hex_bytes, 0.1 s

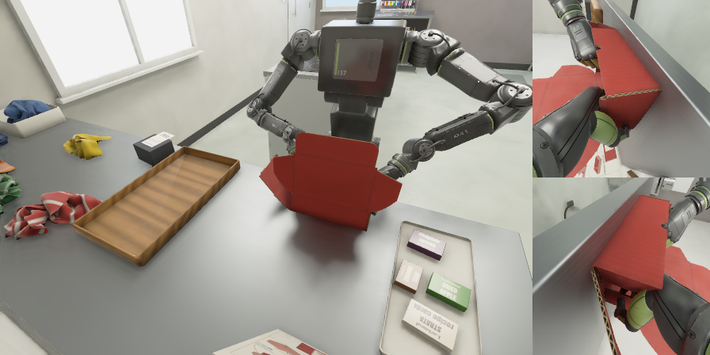R 69 556 634, -49 47 -73, 84 2 -55, 0, tips 16 36 107, 19 49 108, 6 46 62, -10 43 56, -22 41 51. L 265 554 555, -25 68 -69, 94 1 -34, 25, tips 16 -31 122, 21 -70 124, 4 -70 124, -12 -70 122, -28 -72 109. Base. Camera 1450, -3 60 80, 100 6 0

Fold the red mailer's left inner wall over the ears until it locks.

8007FB800800800800FFF8008008008008008008008008008008008008008008007FD7FF8037F47E9808C78800800800800800800800800800800800800800800800800800800
